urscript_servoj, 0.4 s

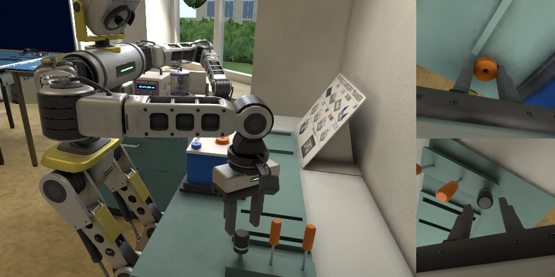R joints 95 52 -95 70 -87 89 -114, 528 -379 132, 0 0 -100, -74 -67 0, 44. L joints 94 57 -113 121 82 -72 86, 362 225 34, 0 0 -100, 37 -93 0, 37. Torso joints 374. Base. Camera 567 -849 496, -21 90 -39, 97 24 2
servoj([1.6516, 0.9160, -1.6624, 1.2227, -1.5146, 1.5582, -1.9979]) # right
rq_move(153) # right
servoj([1.6418, 1.0015, -1.9679, 2.1116, 1.4262, -1.2636, 1.5083]) # left
rq_move(170) # left
set_torso([0.374])
set_base([0.000, 0.000, 0.0000])

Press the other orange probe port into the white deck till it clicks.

servoj([1.6538, 0.9159, -1.6619, 1.2221, -1.5139, 1.5609, -1.9983]) # right
servoj([1.7184, 1.0088, -1.9351, 2.1364, 1.5090, -1.3276, 1.4999]) # left
rq_move(193) # left
set_torso([0.373])
